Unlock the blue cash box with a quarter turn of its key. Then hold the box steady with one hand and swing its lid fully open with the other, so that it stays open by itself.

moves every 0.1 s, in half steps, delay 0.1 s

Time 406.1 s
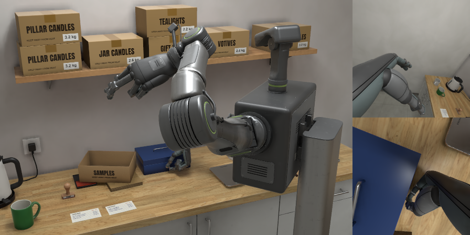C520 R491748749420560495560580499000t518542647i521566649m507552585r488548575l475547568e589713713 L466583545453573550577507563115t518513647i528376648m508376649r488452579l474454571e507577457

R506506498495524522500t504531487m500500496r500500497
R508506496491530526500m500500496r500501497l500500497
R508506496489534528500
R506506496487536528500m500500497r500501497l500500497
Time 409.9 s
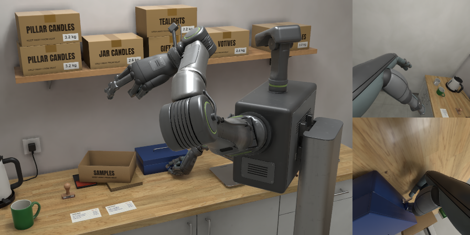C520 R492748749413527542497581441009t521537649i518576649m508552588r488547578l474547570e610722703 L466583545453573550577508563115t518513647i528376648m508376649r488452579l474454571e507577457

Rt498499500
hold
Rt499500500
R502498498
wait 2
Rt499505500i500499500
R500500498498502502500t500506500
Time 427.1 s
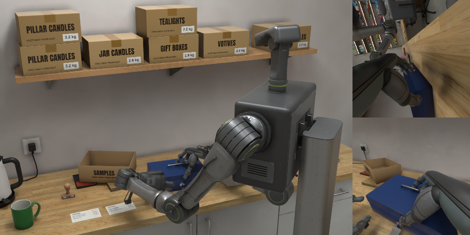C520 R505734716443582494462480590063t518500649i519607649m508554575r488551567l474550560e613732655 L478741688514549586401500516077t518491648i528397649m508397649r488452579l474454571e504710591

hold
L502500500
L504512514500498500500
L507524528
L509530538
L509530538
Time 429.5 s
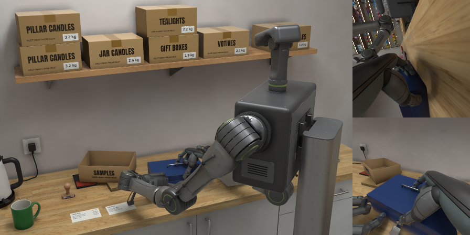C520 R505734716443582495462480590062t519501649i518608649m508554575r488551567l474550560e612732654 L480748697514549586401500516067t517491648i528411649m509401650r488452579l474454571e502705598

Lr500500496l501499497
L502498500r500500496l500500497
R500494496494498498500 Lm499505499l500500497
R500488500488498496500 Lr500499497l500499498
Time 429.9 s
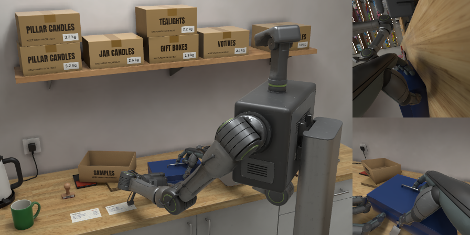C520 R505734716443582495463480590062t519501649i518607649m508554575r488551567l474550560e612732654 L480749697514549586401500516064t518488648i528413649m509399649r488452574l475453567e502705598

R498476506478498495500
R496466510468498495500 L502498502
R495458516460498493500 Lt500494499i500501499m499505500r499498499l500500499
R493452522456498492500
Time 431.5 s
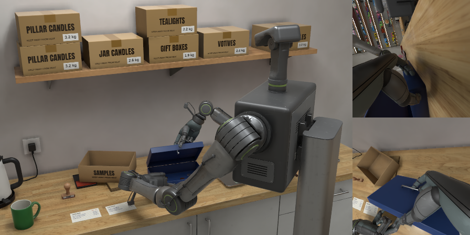C520 R500712735456557430468562571062t517501649i519607649m508554575r488551567l474550560e606705729 L480749697513549586401500515063t518487648i528414648m508399649r488450570l474452564e502706598

R486486549450502490500
R486492549450502490500
R486496549450502490500
R486498549452502490500
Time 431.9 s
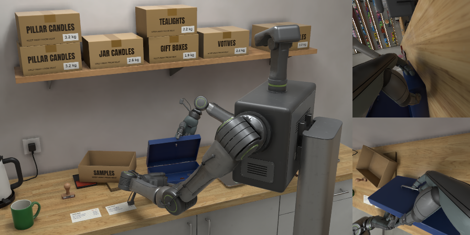C520 R497709743457538418474581552062t517501649i519607649m508554575r488551567l474550560e602696738 L480749697514549586401500515062t518487648i528414648m508399649r488450570l474452564e502706598

R488502544454504492500
R487504538458504491500
R489506530464502491500 L502496500
R491506524470502493500
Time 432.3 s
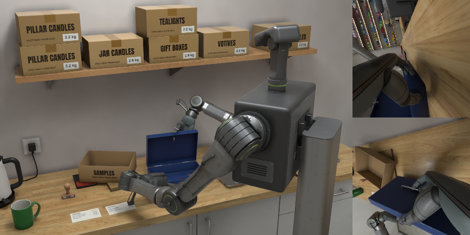C520 R495709752457518412479593529062t518501649i519607649m508554575r488551567l474550560e594689742 L480749697514549586401500515062t517486648i528414648m508399649r488450570l474452564e502706598

R494504514478502495500 L502496500
R496500502
hold
R500496490496498500500
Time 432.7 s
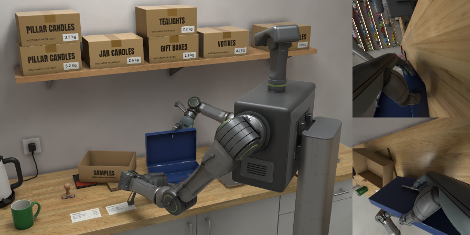C520 R494710757457508410483597517062t517501649i519608649m508554575r488551567l474550560e588685743 L480749698514549586401500515062t517486648i528414648m508399649r488450570l474452564e502706598

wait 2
Rt507532499i501462496
R500498490t505524501i500471499 Lm499506499
R500498492t502508501i500490501 Li500498501m499506500r500501502l501500502
R498500494t500499500i501500500 Lt500497500i500494501m499505500r500500502l500500503
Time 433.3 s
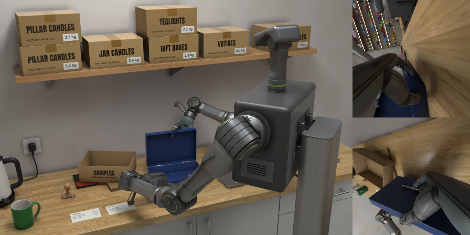C520 R494710757457508410483597516062t517501649i519608649m508554575r488551567l474550560e588685743 L480749698514549586401500515062t518486648i528414648m508400649r488450570l474452564e502706598

R498502498i501500500 Lt500498500i500491500r501503505l501502506
R496504502t500499500i500499500 Li500493500r501503505
R496506506i500500501 Lt501497500m500505500r500502504
R496508510t500498500i500502500 Li500501500m500501500r499499503l500500502
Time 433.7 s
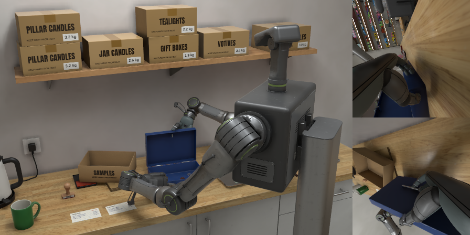C520 R493710757457506410483597515065t517499649i519610649m508554575r488551567l474550560e586684743 L480749698513549586401500515066t517487648i528406649m508401649r489453575l475454569e502706598

R496510512t500493499i500509500m500499504r500498503l501498502 Lt501493500i500504500m500503500r500498500l500500499
R497512516t500490498i499510499m500498508r500497504l500499504 Lr500499497l501500497
R495514518t500491497m500498509r500498507l501498507 Lt500493500
R499514520504500500500t500494498m500500507l500499504 Li500501500r500500497l501499497
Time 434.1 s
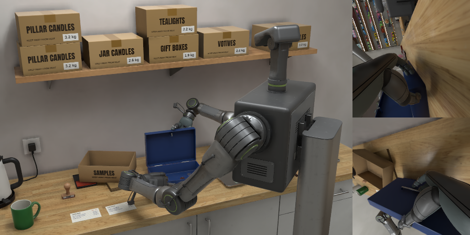C520 R493712760458506410483597514078t518490648i519619649m508553579r488549569l474549563e583682744 L480749698513549586401500515063t518485648i528408649m508401649r488452576l475454569e502705598

R515504531514496500500t500496498m500500505r500500503 Lt500495500r500499497
R538488545530492499500t500498499r500500502l500500502 L502496494t500497500l500499498
R568470552546488498500t500502501m500500502r500500502 L499484476t500498500i500499500m499502500r500499500l500499500
R592462553556484496500t500504502r500500503l500500502 L496468454t500499500l500500501
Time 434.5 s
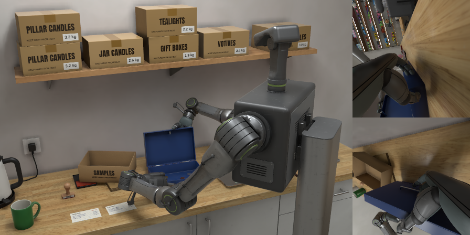C520 R494714766460512409482596520084t518484645i518621649m508552587r488548575l474548567e581678745 L480749698513549586401500515060t518483648i528409649m508401649r489451573l475453566e502706598

R607458538560480494500t500505502l500500502 L491456428t500501500i500496500m500502500r500501506l500501505
R613460522560478492500r500500502 L489452410t500502500i500496500
R612468498558474490500t500503501l501499501 L484452394m500501500l500501503
R609476478558470486500 L480452385502500500500
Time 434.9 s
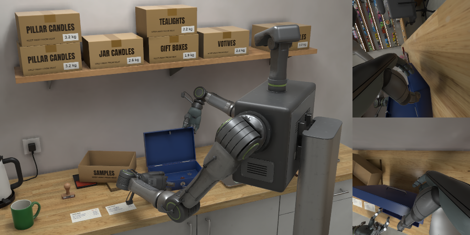C520 R511709774469543415481585549080t518488647i518621649m508552588r488548578l474548570e598678750 L479743688513549586401500515061t518483648i528406649m508404649r489452577l475453570e505711591

R601484458556466486500l501499501 L478454379
R594492443556462486500t500501500 L480456377
R581502427554458486500 L480460375
R571510415552454488500 L480462375
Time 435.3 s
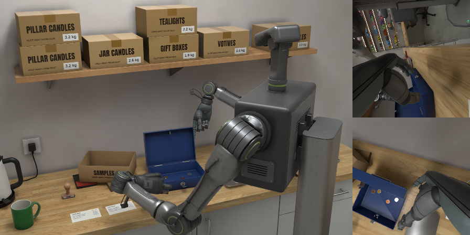C520 R529708770488571431476566571078t518491648i518621649m508552588r488548578l475546571e615680751 L476735669512549587401500514062t518484648i528405649m507404649r489452578l474454571e505717577

R555516406548452492500 L480464375
R540520397546448496500 L480464375
R524524389542446501500 L480468381
R510526384538444507500 L482470391
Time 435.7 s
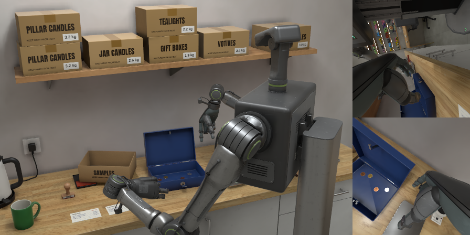C520 R540711757507589455458544579078t518491648i518621649m508552588r488548578l475546571e625688745 L472729649512549587401500514062t518484648i528405649m507404649r489452578l474454571e502720560

R494528380534442511500 L483476405
R480532379529440515500 L485478418
R464534379525438515500 L490484442
R452534380523436517500
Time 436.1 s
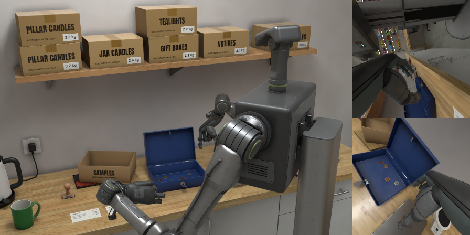C520 R541716738513597479431524568078t518491648i518621649m508552588r488548578l475546571e624705730 L470725632512549587401500514062t518484648i528405649m507404649r489452578l474454571e498719544

R440536384521436519500 L500496486
R432540388519436519500
R424544395519436517500
R420548399521434515500
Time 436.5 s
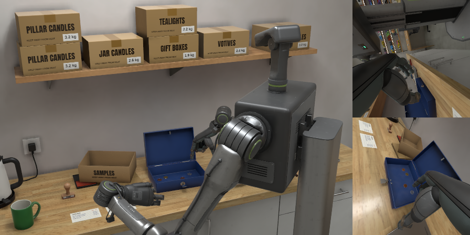C520 R531723720508600495409509540078t518491648i518621649m508552588r488548578l475546571e615722704 L469724628513548587401500515062t518484648i528405649m507404649r489452578l474454571e497719541

R417556405522436513500
R417562413524436511500
R425564429524442509500 L502498500
R438564448524448505500
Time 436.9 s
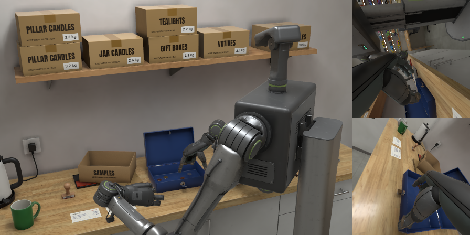C520 R517732704499600509400499504078t518491648i518621649m508552588r488548578l475546571e604730675 L469724628513548587401500515062t518484648i528405649m507404649r489452578l474454571e497719540

R457558470524460501500
R473550485522468499500
R488532494516480499500
R496516498
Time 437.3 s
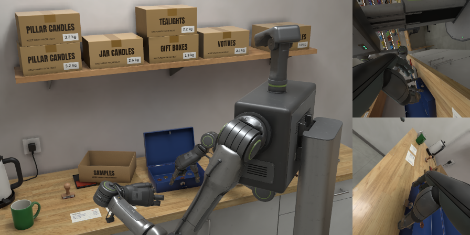C520 R508742698494597522403499478078t518491648i518621649m508552588r488548578l475546571e599730660 L469724628513548587401500515062t518484648i528405649m507404649r489452578l474454571e497719541

hold
hold
hold
hold
hold
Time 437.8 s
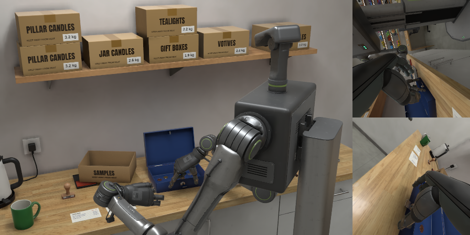C520 R507744698493597525404500473078t518491648i518621649m508552588r488548578l475546571e599730658 L469724628513548587401500515062t518484648i528405649m507404649r489452578l474454571e497719541

L504498500
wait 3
R502500508500498500500
R503500516
R503502522
R505502524500498500500
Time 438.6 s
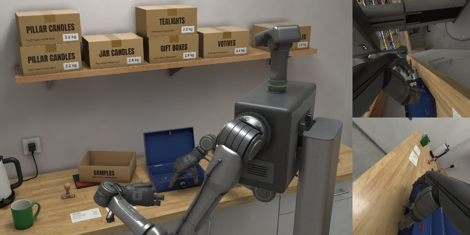C520 R507745699493597525404500473078t518491648i518621649m508552588r488548578l475546571e599730659 L469724628513548587401500515062t518484648i528405649m507404649r489452578l474454571e498719541

R505502524
R503502524500498500500
R499500526
R493500532500498500500
